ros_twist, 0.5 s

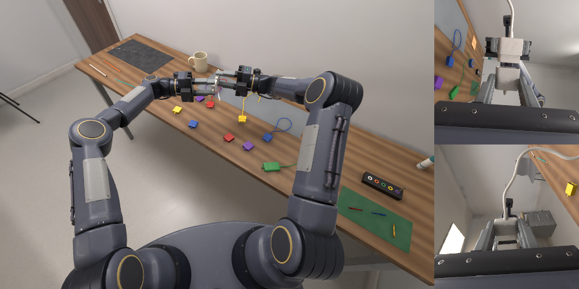R 678 -122 242, 37 93 0, 0 0 -100, 38. L 629 -87 242, -16 -99 0, 0 0 100, 38. Camera 46 -12 710, 56 -9 -82, -16 -99 0

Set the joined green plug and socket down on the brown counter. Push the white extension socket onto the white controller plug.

right_twist: {linear: {x: -0.021, y: 0.010, z: 0.000}, angular: {x: -0.02, y: 0.01, z: 0.00}}
right_gripper: {position: 0.027}
left_twist: {linear: {x: 0.000, y: 0.000, z: 0.000}, angular: {x: 0.00, y: 0.00, z: 0.00}}
left_gripper: {position: 0.027}
